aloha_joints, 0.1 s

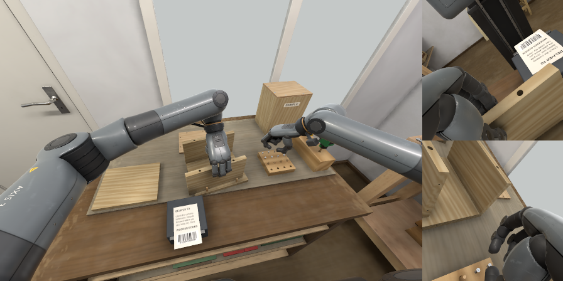R joints 11 86 -14 118 93 -52 -13, 527 -320 124, 0 0 -100, 74 68 0, 7, tips 17 30 107, 25 63 109, 6 44 75, -13 40 67. L joints 78 23 -63 82 117 -100 -93, 456 -69 133, 0 0 -100, 98 18 0, 16, tips 17 -31 124, 25 -64 125, 6 -62 124, -14 -60 121. Torso joints 635. Base. Head -8 43. Camera 132 -12 575, 73 -10 -68, -14 -99 0
[1.366, 0.399, -1.103, 1.424, 2.035, -1.751, -1.616, 0.16, 0.017, -0.031, 0.124, 0.025, -0.064, 0.125, 0.006, -0.062, 0.124, -0.014, -0.060, 0.121, 0.199, 1.492, -0.252, 2.057, 1.617, -0.914, -0.227, 0.07, 0.017, 0.030, 0.107, 0.025, 0.063, 0.109, 0.006, 0.044, 0.075, -0.013, 0.040, 0.067, 0.635, 0.000, 0.000, 0.000, -0.137, 0.749]

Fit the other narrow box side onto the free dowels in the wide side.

[1.338, 0.386, -1.120, 1.411, 2.008, -1.731, -1.630, 0.33, 0.017, -0.020, 0.124, 0.026, -0.072, 0.125, 0.006, -0.072, 0.124, -0.015, -0.068, 0.121, 0.198, 1.492, -0.252, 2.056, 1.617, -0.914, -0.228, 0.07, 0.017, 0.030, 0.107, 0.025, 0.063, 0.109, 0.006, 0.044, 0.075, -0.013, 0.040, 0.067, 0.635, 0.000, 0.000, 0.000, -0.137, 0.748]
